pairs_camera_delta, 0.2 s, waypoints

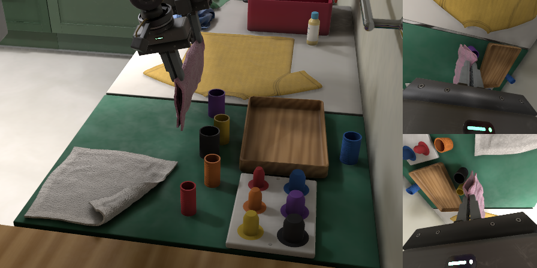R -52 -127 1183, 27 74 61, -95 11 28, 4. L -13 -235 1357, 23 85 48, 95 -11 -28, 4. Camera 716, -1 -85 -53

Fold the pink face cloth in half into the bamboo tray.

R: position x=+57 y=+6 z=-13 rotation rx=-1.0 ry=+2.5 rz=-4.9 grip=-4 | L: position x=+55 y=+5 z=-11 rotation rx=-1.1 ry=+2.5 rz=-4.8 grip=-4
